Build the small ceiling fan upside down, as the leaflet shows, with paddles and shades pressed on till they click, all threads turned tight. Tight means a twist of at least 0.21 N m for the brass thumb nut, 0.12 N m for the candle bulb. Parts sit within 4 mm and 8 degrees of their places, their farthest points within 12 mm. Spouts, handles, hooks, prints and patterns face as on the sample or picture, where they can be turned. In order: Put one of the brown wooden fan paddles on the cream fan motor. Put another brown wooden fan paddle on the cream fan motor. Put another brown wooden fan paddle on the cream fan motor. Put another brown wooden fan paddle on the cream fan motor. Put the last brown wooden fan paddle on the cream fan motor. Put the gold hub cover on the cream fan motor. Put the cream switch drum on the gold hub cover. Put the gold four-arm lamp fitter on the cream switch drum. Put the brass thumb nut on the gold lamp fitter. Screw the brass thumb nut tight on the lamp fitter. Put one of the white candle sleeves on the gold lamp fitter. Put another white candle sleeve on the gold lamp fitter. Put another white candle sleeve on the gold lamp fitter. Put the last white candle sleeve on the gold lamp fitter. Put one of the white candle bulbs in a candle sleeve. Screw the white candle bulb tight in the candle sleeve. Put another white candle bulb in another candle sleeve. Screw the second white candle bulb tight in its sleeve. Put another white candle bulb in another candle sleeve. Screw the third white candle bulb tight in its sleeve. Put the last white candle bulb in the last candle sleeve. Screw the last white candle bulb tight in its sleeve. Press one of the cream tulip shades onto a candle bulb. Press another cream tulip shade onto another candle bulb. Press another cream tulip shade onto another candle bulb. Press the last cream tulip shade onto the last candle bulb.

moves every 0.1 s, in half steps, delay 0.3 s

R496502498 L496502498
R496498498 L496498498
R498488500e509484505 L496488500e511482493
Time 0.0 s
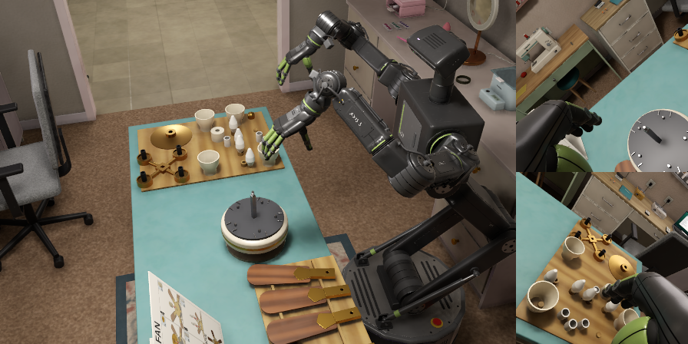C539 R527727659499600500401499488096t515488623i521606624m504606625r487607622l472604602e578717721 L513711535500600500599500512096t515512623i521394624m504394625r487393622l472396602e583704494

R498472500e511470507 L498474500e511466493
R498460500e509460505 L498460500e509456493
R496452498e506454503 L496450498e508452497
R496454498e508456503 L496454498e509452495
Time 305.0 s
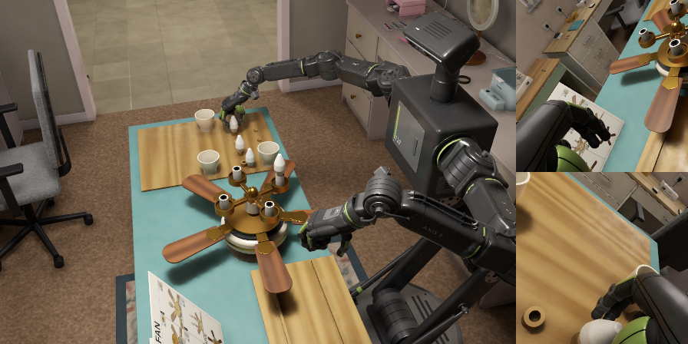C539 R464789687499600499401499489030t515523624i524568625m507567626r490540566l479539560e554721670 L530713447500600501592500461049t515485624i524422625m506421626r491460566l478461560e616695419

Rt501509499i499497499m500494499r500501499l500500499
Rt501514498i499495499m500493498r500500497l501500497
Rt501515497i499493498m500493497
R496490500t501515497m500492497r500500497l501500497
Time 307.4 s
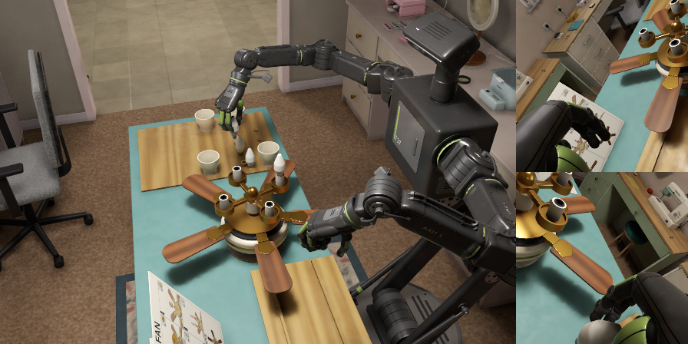C539 R471742612499600500443499418025t515524624i524564625m506565625r490543556l478542550e545710665 L530714447500600501592500461049t515485624i524422625m506421626r491460566l478461560e616695419

R503470402498468500500
R505470400500468500500
R505472402500468500500
R503478404500468500500
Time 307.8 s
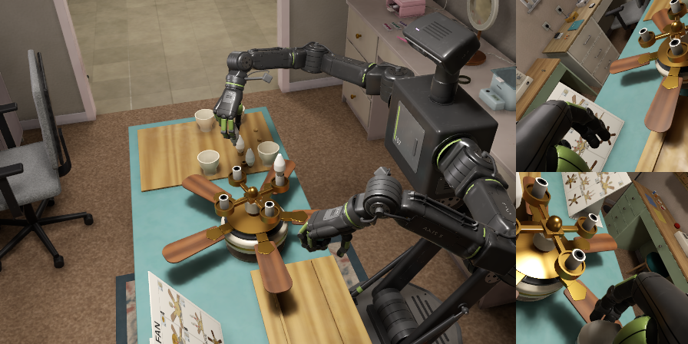C539 R473736593499600500462499408025t515524624i524564625m506565625r490543556l478542550e538708657 L530714447500600501592500461049t515485624i524422625m506421626r491460566l478461560e616695419

R503484404500470500500e469482440
R503494420498476500500
R500510448498482500500
R497514473500490500500
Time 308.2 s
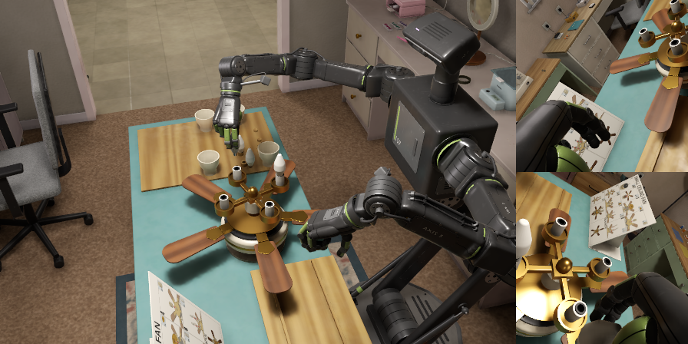C539 R475729569499600500488500401025t515524624i524564625m506565625r490543556l478542550e525705639 L530714447500600501592500461049t515485624i524422625m506421626r491460566l478461560e616695419

hold
R496504502
hold
hold
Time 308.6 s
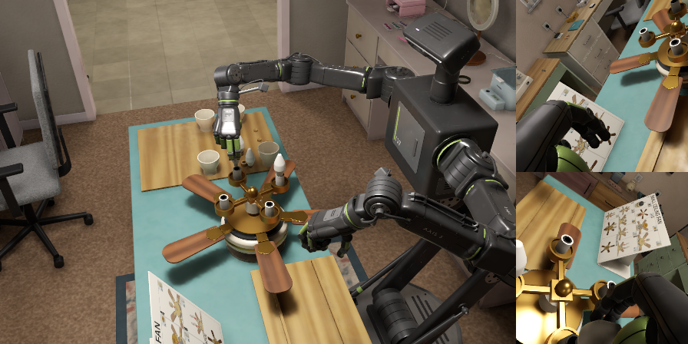C539 R475731561499600500497500400025t515524624i524564625m506565625r490543556l478542550e523705633 L530714447500600501592500461049t515485624i524422625m506421626r491460566l478461560e616695419

hold
R496510498502500500500
R496516498504500500500
R496518498
R496516500
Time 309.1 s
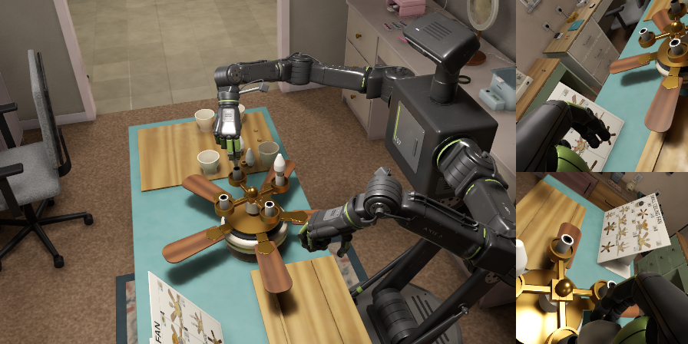C539 R475731561499600500496500400025t515524624i524564625m506565625r490543556l478542550e523705633 L530714447500600501592500461049t515485624i524422625m506421626r491460566l478461560e616695419

R496516502
R494514501
R494510501
R494506499
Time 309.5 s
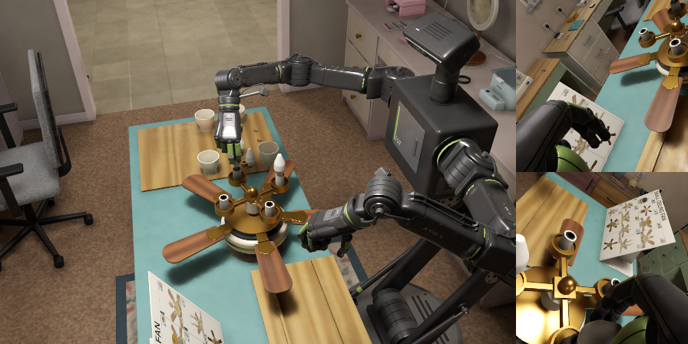C539 R475734561499600502496502400025t515524624i524564625m506565625r490543556l478542550e523706633 L530714447500600501592500461049t515485624i524422625m506421626r491460566l478461560e616695419

hold
hold
R494506501500542498500
R492506501502582498500
R494506501500596500500e524474553
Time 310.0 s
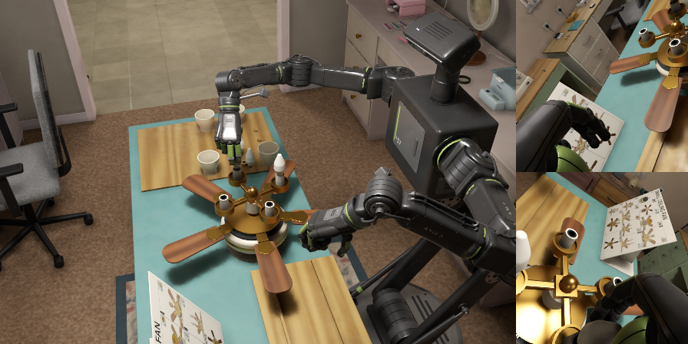C539 R475735561499600502496502400025t515524624i524564625m506565625r490543556l478542550e523707633 L531713447500600501592500461049t515485624i524422625m506421626r491460566l478461560e616695419

R494506501500596500500
R494506501498596500500
R494506501500596500500
R494506501500596500500
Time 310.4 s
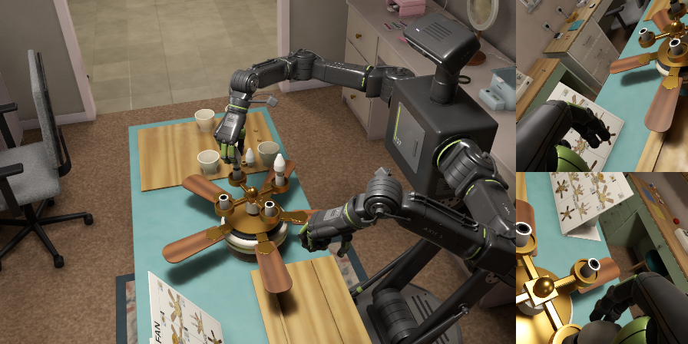C539 R475735561501600502437503423025t514524624i524564625m506565625r490543556l478542550e526703640 L531714447500600501592500461049t515485624i524422625m506421626r491460566l478461560e616696419

R494506501500598500500t503522493
R496506504500600500500e482474450
R496506504502602500500
R496506502502600498500
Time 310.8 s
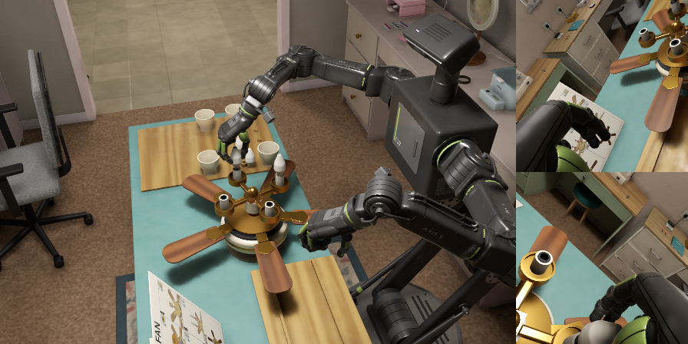C539 R475735561502600500401502484025t514524624i524563625m506565625r490543556l478542550e524699635 L530713447500600501592500461049t515485624i524422625m506421626r491460566l478461560e615696419

R498506502502600498500e488462424
R498506502502600498500e499432421
R498506502502600498500e507426418
R498506502500600498500e511434417
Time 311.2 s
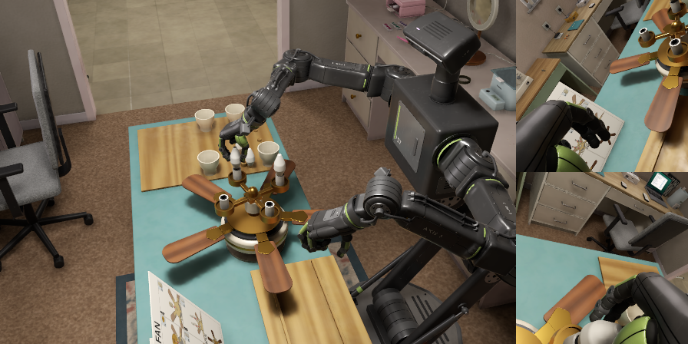C539 R475735561502600498412502547025t514524624i524563625m506565625r490543556l478542550e520697624 L530714447500600501592500461049t515485624i524422625m506421626r491460566l478461560e616695419

R498506502500600500500e513454419
R498506500500600500500e513478423
R496506500500596498500e510500429
R494506497498564498500t504522494
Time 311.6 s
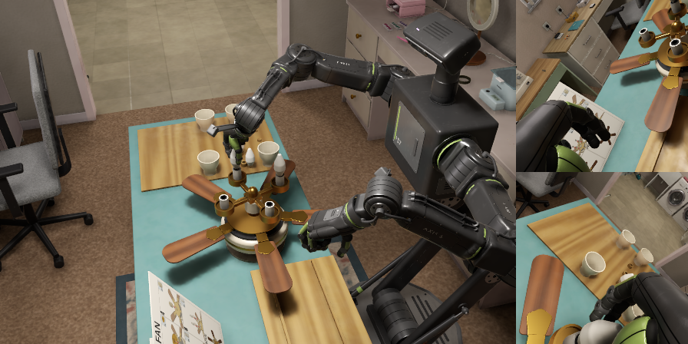C539 R475735562500600497468502595025t515524624i524564625m506565625r490543556l478542550e521684604 L530713447500600501592500461049t515485624i524422625m506421626r491460566l478461560e616695419

R494506497500526500500
hold
hold
R492506499498494498500t502519495i498492498m500490496
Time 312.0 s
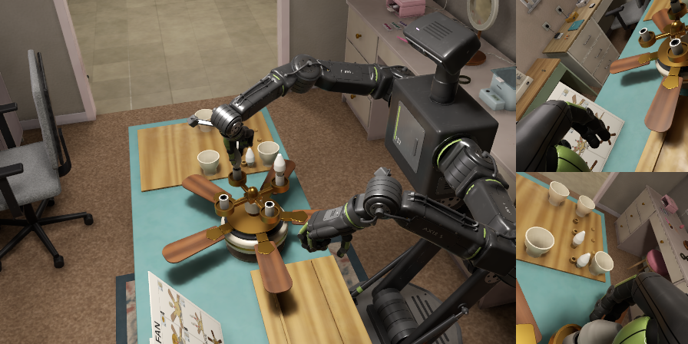C539 R475735562499600498524503597025t515524624i524564625m506565625r490543556l478542550e523684588 L530714447500600501592500461049t515485624i524422625m506421626r491460566l478461560e616695419

R492506499498490498500t501508498i499497499m500496498e504476521
R492506499498486500500t500499500i500501500m500501500
R494506499500476500500t500497500i500502500m500503500
R492506499500446498500t499495500i500504500m500504500
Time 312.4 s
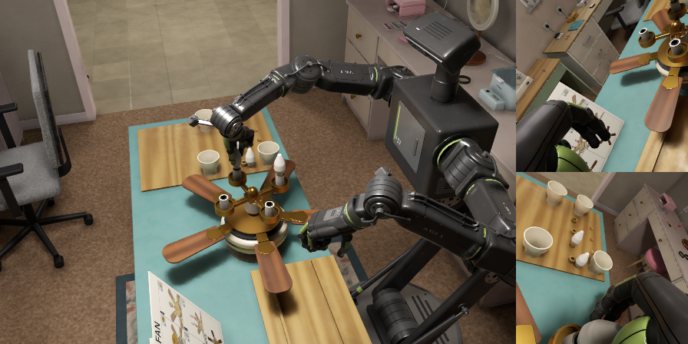C539 R475735562499600498523502597026t516524624i524564625m506565625r490543556l478542550e523684587 L530714447500600501592500461049t515485624i524422625m506421626r491460566l478461560e616695419

R492504499500418498500t499493500i500509500m500509500r500499504l500499503
R494502499500404500500t499496500i500509500m500508500
R496500500500402500500t499500500i500505500m500505500r500497504l501498506e514450588
R496500500500404500500m500501500r500499505l501499503
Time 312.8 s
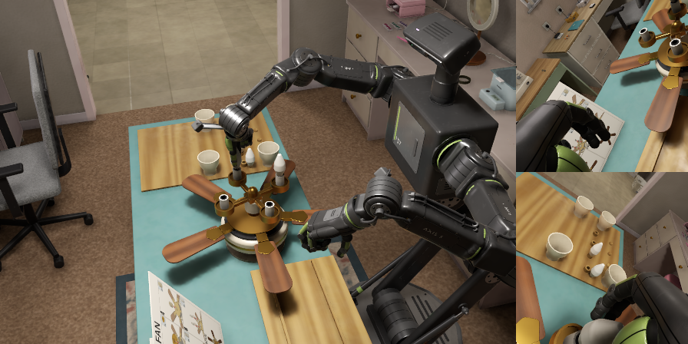C539 R475736562500600498494502600034t516520624i524568625m506569625r490543556l478542551e523681591 L530714447500600501592500461049t515485624i524422625m506421626r491460566l478461560e616695419

R496502500500404500500r500499505l500500502e518470593
R494504499498402500500r500500504l500500502
R496504500498402500500
R496504500500402500500e523504595
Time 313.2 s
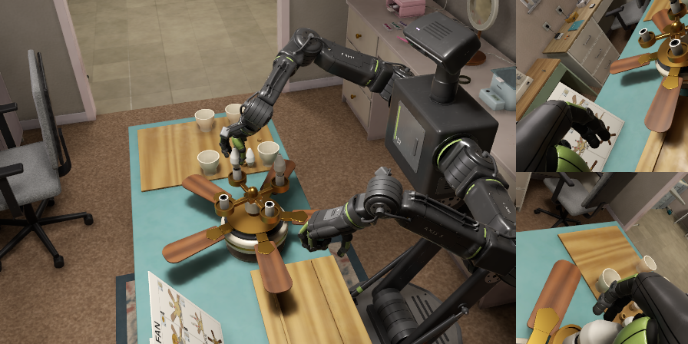C539 R475736562501600499422501563042t515518624i524575625m506575625r490540563l478540556e525672612 L531714447500600501592500461049t515485624i524422625m506421626r491460566l478461560e616695419

R498504498500404500500r500500501l500500502
R498502498498406500500
R496502500498408500500e520528573
R496504502498412500500
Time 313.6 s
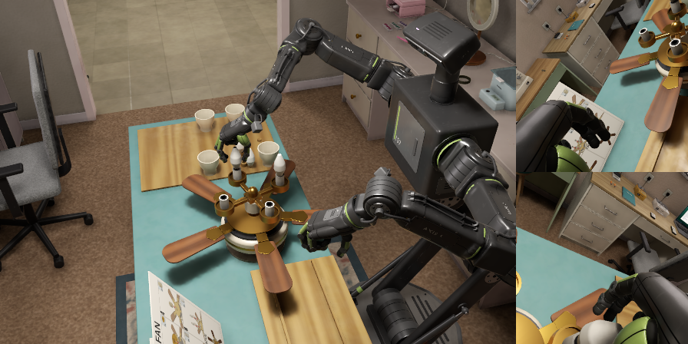C539 R475736561501600500400501494042t515519624i524575625m506575625r490540566l478540558e528675630 L530714447500600501592500461049t515485624i524422625m506421626r491460566l478461560e616695419

R496504502498420500500
R496504502498420500500
R496502500500416500500e490572517
R496504502500414500500e482584500
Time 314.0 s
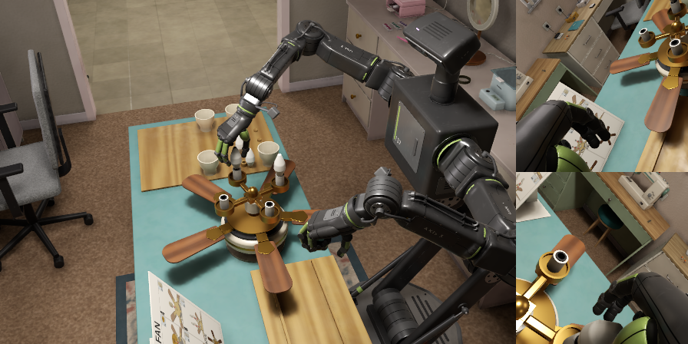C539 R475735561501600500420500440042t515519624i524575625m506575625r490540566l478540559e530681639 L530713447500600501592500461049t515485624i524422625m506421626r491460566l478461560e616695419

R493506505500410500500i499500500
R496502502498414502500
R498502498498446502500
R496502500500480500500
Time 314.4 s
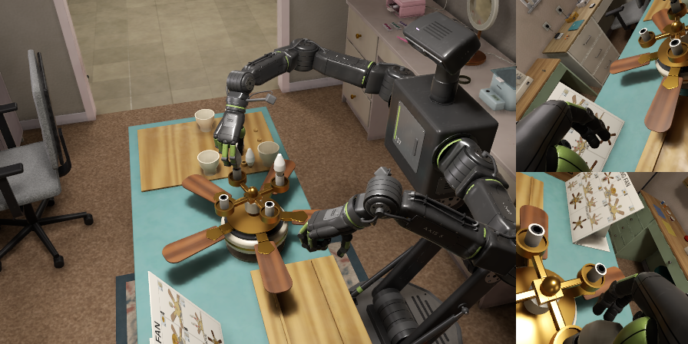C539 R475735561501600500479500402042t515519624i524575625m506575625r490540566l478540559e525698638 L530713447500600501592500461049t515485624i524422625m506421626r491460566l478461560e616695419

hold
hold
hold
hold
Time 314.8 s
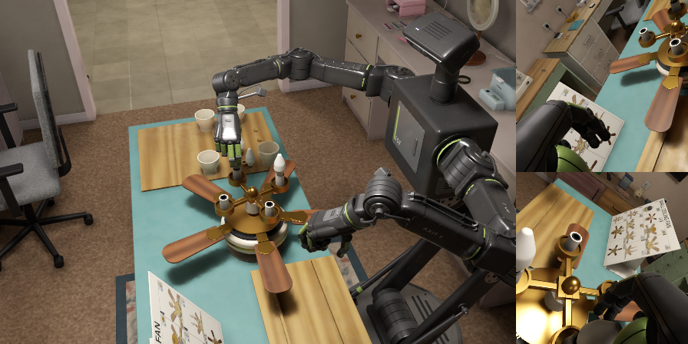C539 R475735561500600499503499400042t515519624i523575625m506575625r490540566l478540559e523700633 L530714447500600501592500461049t515485624i524422625m506421626r491460566l478461560e616695419

R494506501
R494506501
R494504501
hold
hold
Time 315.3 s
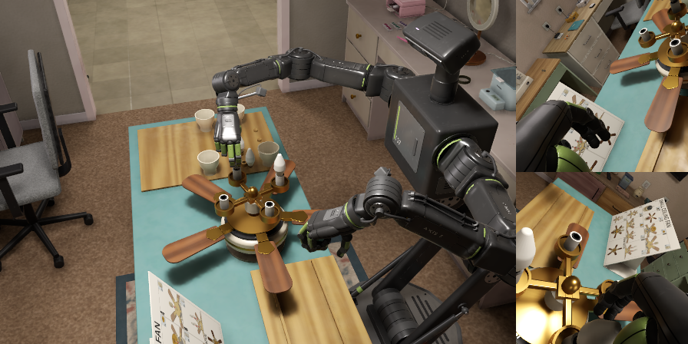C539 R475735561500600499502499400042t515519624i523575625m506575625r490540566l478540559e523700633 L530714447500600501592500461049t515485624i524422625m506421626r491460566l478461560e616695419

R496502502500504500500t500504500i500495500m500495500
R496500502500506500500
R496502502500506500500t500504500i500495500m500495500
R496502502500504500500t500503500i500495500m500495500
Rt500503500i500495500m500495500
